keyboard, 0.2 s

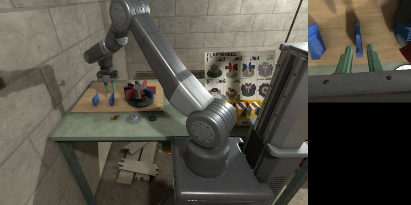R -269 463 860, 0 100 0, 100 0 2, 25. Base. Camera 558, -2 54 84, 100 3 0

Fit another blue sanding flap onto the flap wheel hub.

> a2 f7 s1 e1
